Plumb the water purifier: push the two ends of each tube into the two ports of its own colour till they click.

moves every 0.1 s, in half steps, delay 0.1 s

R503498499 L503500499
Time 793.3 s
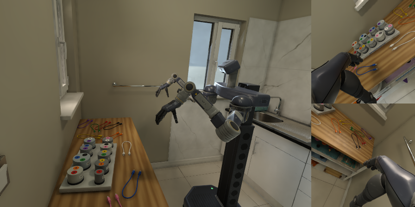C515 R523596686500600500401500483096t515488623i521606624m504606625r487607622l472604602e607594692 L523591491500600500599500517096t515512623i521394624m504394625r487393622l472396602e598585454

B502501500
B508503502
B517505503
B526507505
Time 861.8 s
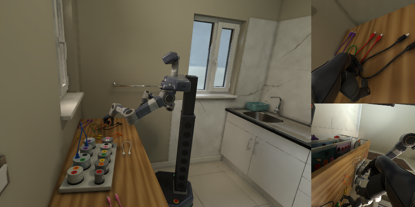C515 R467630666436554446564500424019t515523624i515570625m506544574r490540566l478539559e549630717 L402661627500600500581500442011t517472607i518435608m507456574r490460567l478461560e464606544

L517534526500494500500
L516540525500494500500
L511538518
L507534508501498503500
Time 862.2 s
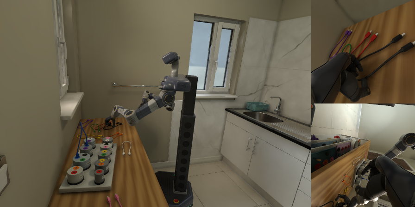C515 R467630666436554446564500424019t515523624i515570625m506544574r490540566l478539559e549630717 L404668631501600500583499445011t517472607i518435608m507456574r490460567l478461560e465609548

L505528503
L503516499
hold
hold
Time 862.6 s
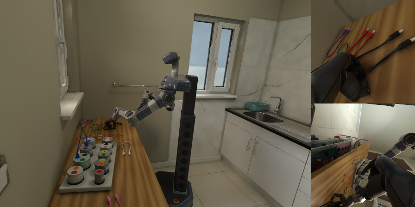C515 R467630665436554446564500424019t515523624i515570625m506544574r490540566l478539559e549630717 L405672632499600500584501445011t517471606i518435607m507456574r490460567l478461560e466612550

Li499499501
Lt500496500i500503501
Li500504501
Lt500495500
Li500504500
Li500504501
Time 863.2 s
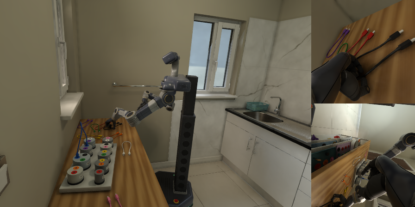C515 R467630666436554446564500424019t515523624i515570625m506544574r490540566l478539559e549630717 L405672633499600500584501445005t517467606i518438607m507456574r490460567l478461560e466612550

Li500504501
Lt500498501i500504501
Lt501497500i501504500
Li501504500
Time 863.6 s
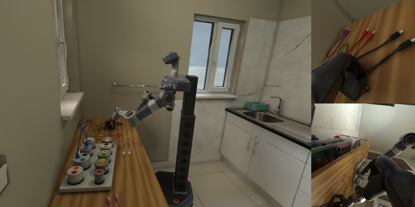C515 R467630666436554446564500424019t515523624i515570625m506544574r490540566l478539559e549630717 L405672633499600501584501445001t517465606i518442607m507456574r490460567l478461560e466612550

Lt500497500i500504501
Li500504501
Lt500497501i500504501
Lt500497500i500504500
Lt500496499i500505499
Lt500495499i501505499
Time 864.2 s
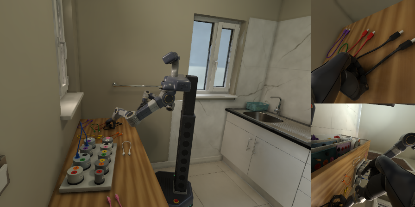C515 R467630666436554446564500424019t515523624i515570625m506544574r490540566l478539559e549630717 L405672633499600501584501445000t517463607i519446608m507456574r490460567l478461560e466612550

Lt500499499i500501499
Lt501489494i502510494m500500498r500500498l501500498
Lt503480486i504518486m500500497r500500497l501500497
L505506496t505474480i506524480
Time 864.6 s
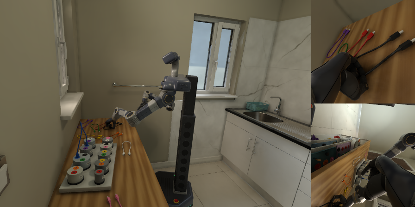C515 R467630666436554446564500424019t515523624i515570625m506544574r490540566l478539559e549630717 L405672633499600501584501445000t518461606i519447608m507456573r490460566l479461559e466612550

L505498496m500500497r500500497l501500497e496492500
L504488498m500500497r500500497
L501472498498504499500m500500497l501500498
L501456498499510502500m500500497r500500497l500500498
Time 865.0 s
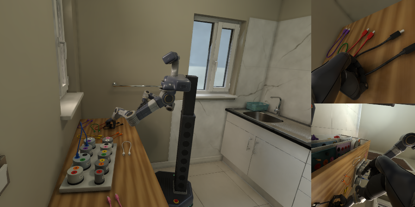C515 R467630666436554446564500424019t515523624i515570625m506544574r490540566l478539559e549630717 L405671633500600500584500445000t518461606i519447608m507456570r490460562l479461556e465611549

L501440498499518502500t504474480m500500497l500500498
L504428498496524502500m500500497r500500497l500500498
L503414499498532503500i506524479m500500497r500499497l500499498e480452482
L503406499497540505500i506525479m500500497e480446482
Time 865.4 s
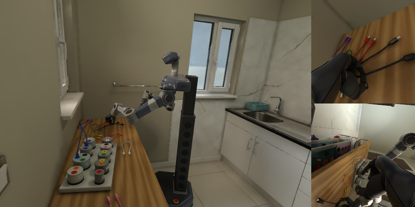C515 R467630666436554446564500424019t515523624i515570625m506544574r490540566l478539559e549630717 L405659632498600499576500435000t517461607i519447608m507456566r490460559l479461554e463606547

L503398499496548507500l500499499e482446487
L504394498496552507500m500499498r499499499l500499499e483448493
L505394499496556507500e484452500
L508396498496560507500r499499499l500499499e484454507
